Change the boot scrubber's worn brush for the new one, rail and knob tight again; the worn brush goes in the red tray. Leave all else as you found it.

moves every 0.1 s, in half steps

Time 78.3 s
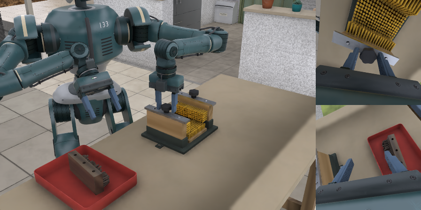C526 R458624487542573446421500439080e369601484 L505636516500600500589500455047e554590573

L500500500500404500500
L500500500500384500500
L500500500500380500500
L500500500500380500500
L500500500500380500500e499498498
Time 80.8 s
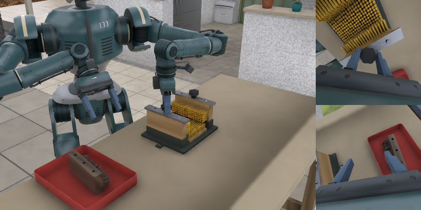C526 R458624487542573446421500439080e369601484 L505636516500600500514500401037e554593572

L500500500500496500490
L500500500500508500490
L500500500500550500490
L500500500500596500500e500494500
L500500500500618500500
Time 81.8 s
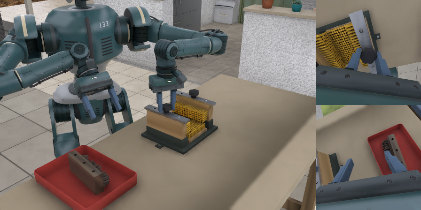C526 R458624487542573446421500439080e369601484 L505637516500600500403500474036e554592573

L501500502502620499500
L501500502500620500500
L501500502500622500500
L501500502502620499500
L501500502502620499500e500490497
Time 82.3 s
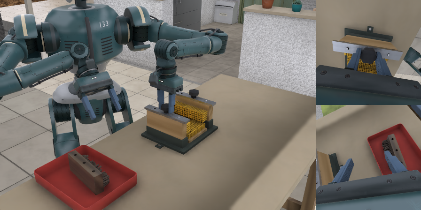C526 R458624487542573446421500439080e369600484 L505637516500600500435500576036e554592573

L501500502502620499500
L501500502502622499500
L503500500502620499500
L503500500502620499500
L503500500502620499500
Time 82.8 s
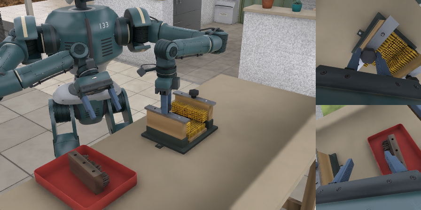C526 R458624487542573446421500439080e369601484 L505637516500600499538501592036e554591573

L502500499502622499500
L502500499502620499500e499496498
L502500499502620499500
L502500499502620499500
L502500499502620499500
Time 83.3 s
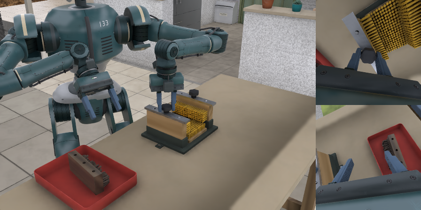C526 R458624487542573446421500439080e369600484 L505637517499600500600501505036e554591573

L502500499502612499511
L500500500499572498500
L500500500499526498500
hold
L500500500
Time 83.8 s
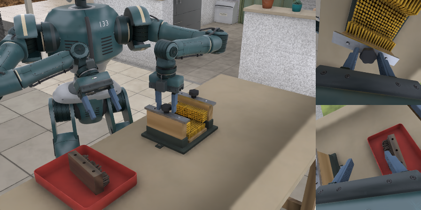C526 R458624487542573446421500439080e369600484 L505637516500600500588500453047e554591573

hold
hold
L500500500500450500500e502494499
L500500500500400500500
L500498500500382500500
L500498500500380500500
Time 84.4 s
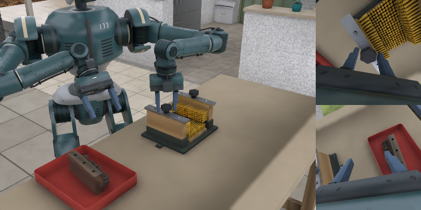C526 R458624487542573446421500439080e369601484 L505637516500600500598500520047e554590572

L500502500500380500500
L500502500500380500500
L500500500497382500500
L500500500497382500500e500498503
L500500500500380500500
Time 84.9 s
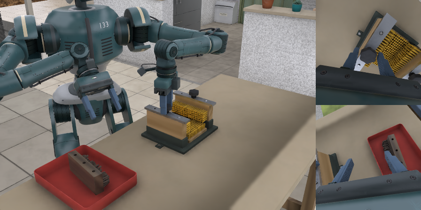C526 R458623487542573446421500439080e369601484 L506637517500600500525500597047e554591573

L500500500500378500500
L500502500500380500500
L500500500498380501500e502498503
L500500500499380498500
L500498500499380498500
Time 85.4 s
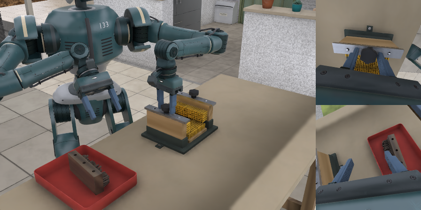C526 R458624487542573446421500439080e369601484 L506637516500600500424500565047e554591573

L500498500500380500500
L500500500500380500500
L500500500500380500500
L500500500499380498500e501498502
L500500500499380498500
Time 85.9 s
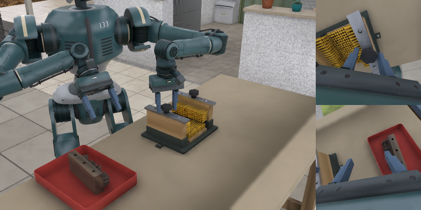C526 R458624487542573446421500439080e369601484 L506637517500600500408500460047e554592572

L500500500499380498500
L500502500498378501500
L500502500498380501500
L500500500500380500500e500498500
L500498500500386500460
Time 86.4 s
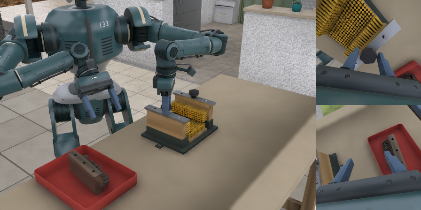C526 R458624487542573446421500439080e369601484 L506637516500600500495500400047e554592573

L500500500500428500460
L500500500500474500460
L500500500500496500462
hold
hold
L500500500500510500500
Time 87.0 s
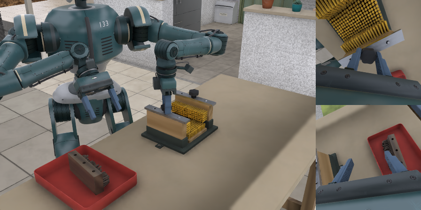C526 R458624487542573446421500439080e369600484 L506637516500600500516500401036e554592573

L500500500500550500500
L500500500500594500500
L500500500500616500500
L500500500502620499500
L500500500502620499500e502492499
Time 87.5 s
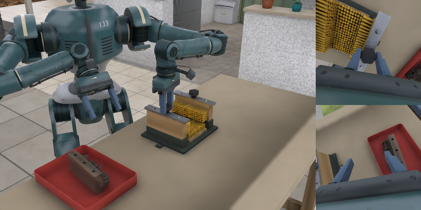C526 R458624487542573446421500439080e369600484 L506637516500600500440500420036e554592573

L500500500502620499500
L501500502502620499500
L501500502502620499500
L501500502502622499500
L501500502502620499500
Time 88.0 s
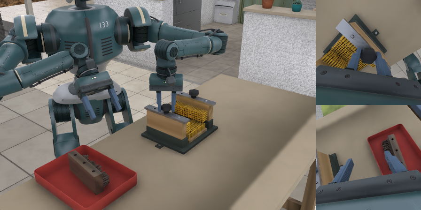C526 R458624487542573446421500439080e369601484 L505637516500600499402500518036e554592573

L501500502502620499500
L501500502502622499500e500494500
L501500502502622499500
L501500502502620499500
L503500500502618499500
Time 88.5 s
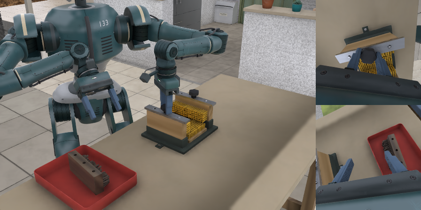C526 R458624487542573446421500439080e369600484 L505637516500600500474500597036e554591573

L503500500500620500500
L503500500500620500500
L503500500502620499500
L503500500502618499500e502492499
L502500499502620499500
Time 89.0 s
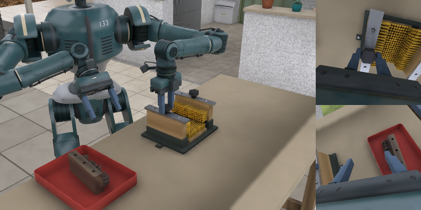C526 R458624487542573446421500439080e369601484 L505637517500600500574501567036e554591573

L502500499502622499500
L502500499502622499500
L502500499502622499500
L502500499502612499511
L502500499500570500500
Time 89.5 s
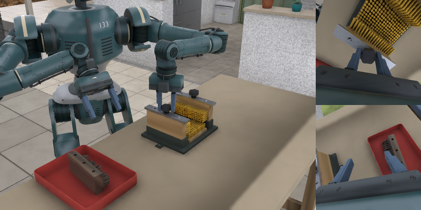C526 R458624487542573446421500439080e369601484 L506637516500600500593500464039e554591573

L500500500500526500500
hold
L498500501499492498500
L500500500499450498500e499496498
L500500500500406500500
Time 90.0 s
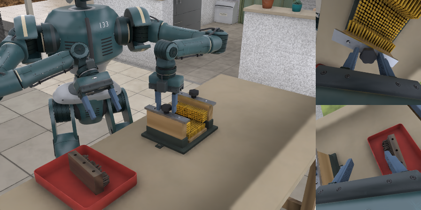C526 R458624487542573446421500439080e369601484 L505637517500600500594500467047e554590573

L500500500500384500500
L500502500500380500500
L500500500500380500500e501498502
L500500500498380501500
L500500500499380498500
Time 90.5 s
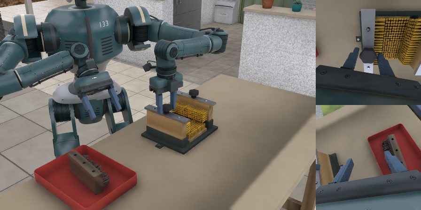C526 R458624487542573446421500439080e369600484 L505637516500600500572500569047e554591573

L500500500500380500500
L500500500500380500500
L500500500500380500500e501498502
L500500500499380498500
L500500500499380498500
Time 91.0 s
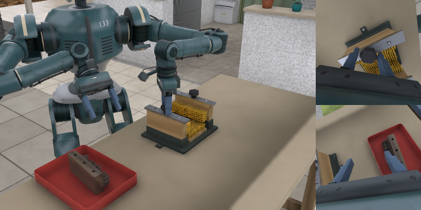C526 R458624487542573446421500439080e369600484 L506637516500600500470500595047e554591573

L500500500498380501500
L500500500498380501500
L500500500500380500500e502496499
L500500500499378498500
L500498500499378498500
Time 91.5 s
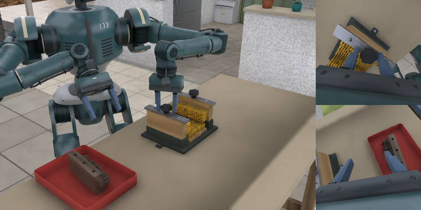C526 R458624487542573446421500439080e369601484 L506637516500600500401500515047e554591573

L500498500500380500500
L500502500500382500500
L500500500500380500500
L500500500500380500500
L500500500500378500500
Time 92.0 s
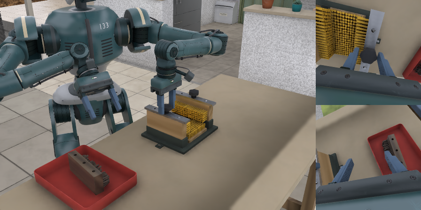C526 R458624487542573446421500439080e369601484 L506637517500600500444500417047e554593573

L500500500499380498500e500494500
L500500500499388498460
L500500500500430500460
L500502500500474500460
L500500500500496500463
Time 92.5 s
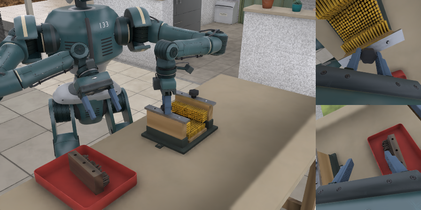C526 R458624487542573446421500439080e369601484 L505637516500600500516500401036e554592573

hold
hold
L500500500500550500500
L500500500500600500500
L500500500500620500500
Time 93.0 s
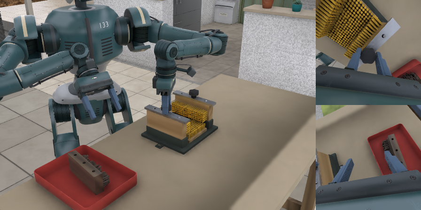C526 R458624487542573446421500439080e369601484 L505637516500600500470500405036e554592573

L500500500500620500500
L500500500501622502500
L500500500503620500500e500496500
L500500500502620499500
L500500500500620500500
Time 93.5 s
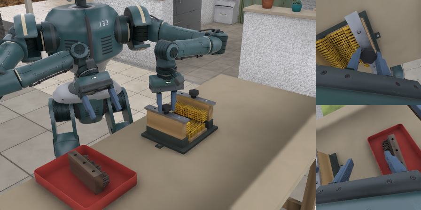C526 R458624487542573446421500439080e369600484 L505637516500600500401500485036e554592573

L501500502500620500500
L501500502502620499500
L501500502502622499500
L501500502500622500500e500494500
L501500502500618500500
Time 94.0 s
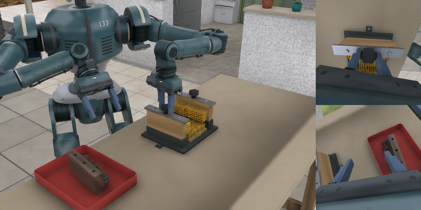C526 R458624487542573446421500439080e369600484 L505637516500600500443500582036e554592573

L501500502502620499500
L503500500502622499500
L503500500502620499500
L503500500502620499500
L503500500502620499500e502492499
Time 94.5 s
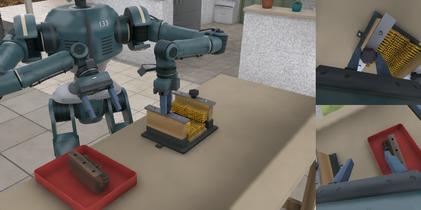C526 R458624487542573446421500439080e369600484 L505637517500600499549501587036e554591573

L503500500502620499500
L502500499502620499500
L502500499502620499500
L502500499502622499500
L502500499502622499500e499494498
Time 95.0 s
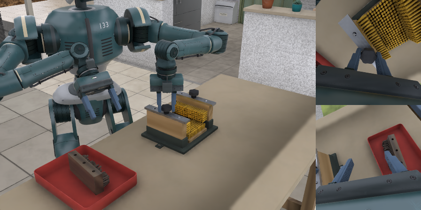C526 R458624487542573446421500439080e369601484 L505637517499600500600501494036e554591573

L502500499502612499511
L502500499502570499500
L500500500
hold
L498500501499492498500
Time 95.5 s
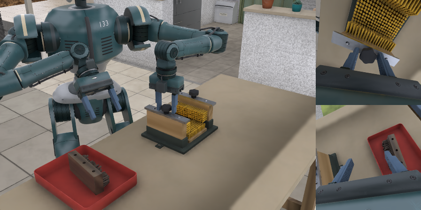C526 R458624487542573446421500439080e369600484 L506637516500600500589500454047e554590573

L500500500499452498500
L500500500500408500500
L500500500498388501500
L500500500500382500500
L500500500500382500500e500498500
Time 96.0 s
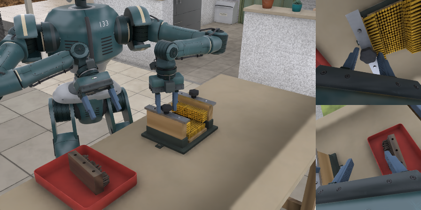C526 R458624487542573446421500439080e369600484 L506637516500600500592500540047e554591573

L500500500500382500500
L501500502499382498500
L501502502500382500500
L500500500498382501500e501500502
L499500498497382500500
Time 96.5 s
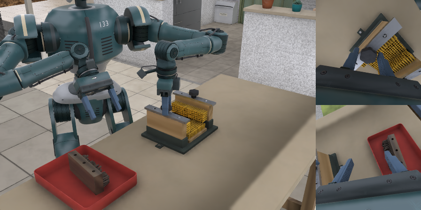C526 R458624487542573446421500439080e369601484 L506637516500600500507500600047e554591573

L500498500499382498500
L500498500500382500500
L500500500500384500500e500500500
L500502500500382500500
L500500500498382501500
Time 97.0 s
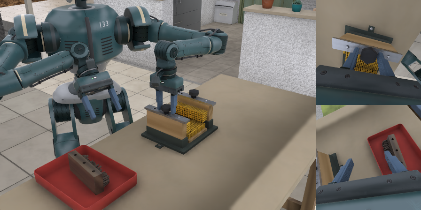C526 R458624487542573446421500439080e369600484 L506637517500600500415500552047e554592573

L500500500497382500500
L500500500499382498500e500494497
L499500498500384500500
L500498500500384500500
L500500500500384500500
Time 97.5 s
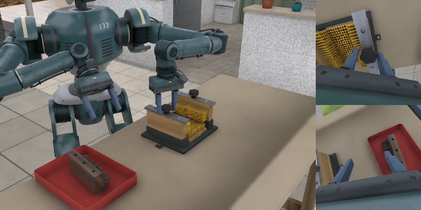C526 R458624487542573446421500439080e369601484 L506637516500600500414500448047e554592573

L498502501500382500500
L500500500500382500500
L500500500499382498500
L500500500499390498460
L500500500500430500460
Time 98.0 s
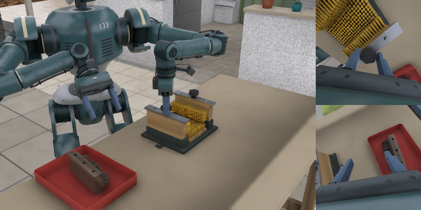C526 R458624487542573446421500439080e369601484 L505637516500600500500500400038e554593572

L500500500500474500460
L500500500500496500490
L500500500500508500490
L500500500500550500490
L500500500500594500500e501492502
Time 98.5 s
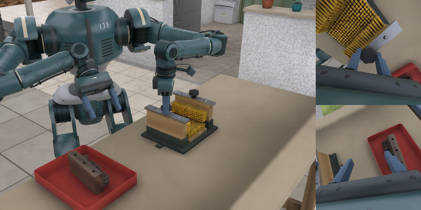C526 R458624487542573446421500439080e369601484 L505637516500600500480500402036e554593572

L500500500500612500500
L500500500501616502500
L500500500503618500500
L500500500502618499500
L500500500500618500500
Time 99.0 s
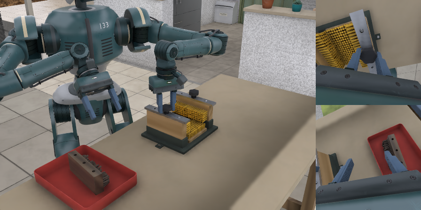C526 R458624487542573446421500439080e369601484 L505637516500600500404500471036e554592573

L500500500500618500500e501490502
L500500500502618499500
L500500500502618499500
L500500500502618499500
L500500500500618500500
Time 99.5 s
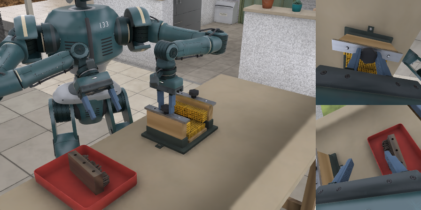C526 R458624487542573446421500439080e369601484 L505637516500600500431500572036e554591573

L500500500500618500500
L500500500500618500500
L500500500500618500500
L500500500502618499500e499496498
L500500500502618499500
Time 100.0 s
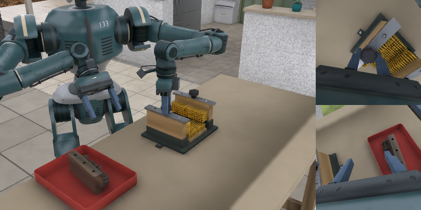C526 R458624487542573446421500439080e369600484 L505637516500600499532501595036e554591573

L500500500503618500500
L500500500503618500500
L500500500502618499500
L500500500502618499500e500492497
L500500500502618499500
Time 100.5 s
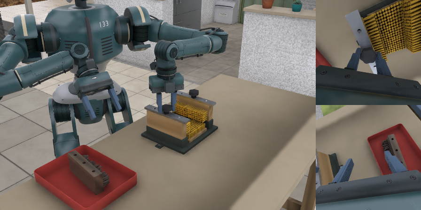C526 R458624487542573446421500439080e369601484 L505637516500600500598500517037e554591573

L501502502502622499500
L500500500500616500500
L501502502500574500500
hold
L500502500500508500500
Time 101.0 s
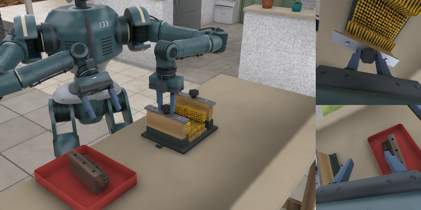C526 R458624487542573446421500439080e369601484 L505637517500600500589500455036e554590573

hold
L500502500500504500520
hold
hold
hold
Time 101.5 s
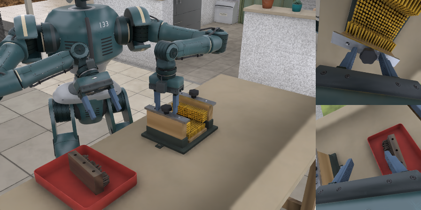C526 R458624487542573446421500439080e369601484 L505638517500600500589500454056e554590573

L500496500
L502482499
L502464499500500500524
L503448500498496501500
L507438502497490502500
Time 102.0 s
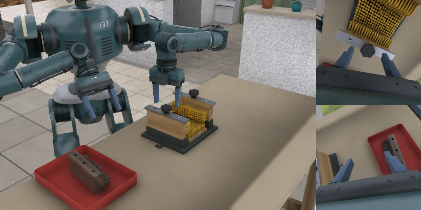C526 R458624487542573446421500439080e369601484 L506629517499600499589500455075e554588573

L520428510488474507500
L535424517477456509500
L546422519470444510500
L550422518467442509500
L551424520466442505500
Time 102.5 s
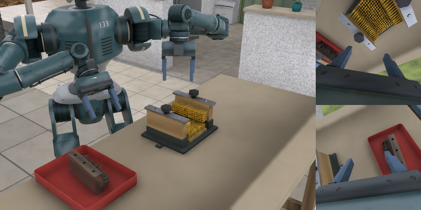C526 R458624487542573446421500439080e369601484 L517608521498596473600502498080e558582590

L554424520467440499500
L556422519468440496500
L557422520467440492500
L558422522469442488500
L556426523472446486500
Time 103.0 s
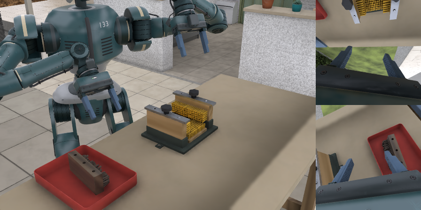C526 R458624487542573446421500439080e369601484 L532587527526584452586503551080e559578604

L546440519478456486500e498482507
L531460512486470491500
L518478507494484495500
hold
hold
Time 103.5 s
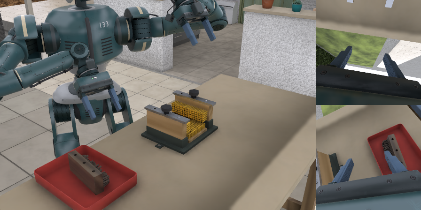C526 R458624487542573446421500439080e369601484 L538579530540577451575503566080e558576605

hold
hold
hold
hold
hold
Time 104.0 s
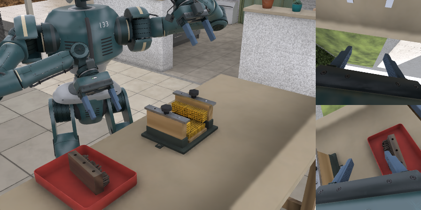C526 R458624487542573446421500439080e369601484 L538579530540577451575503566080e558576604

hold
hold
hold
hold
hold
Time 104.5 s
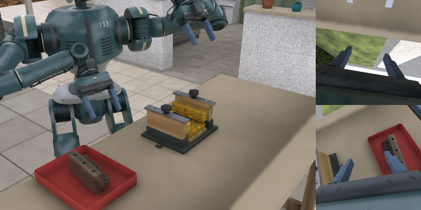C526 R458624487542573446421500439080e369601484 L538579530540577451575503566080e558576604

done
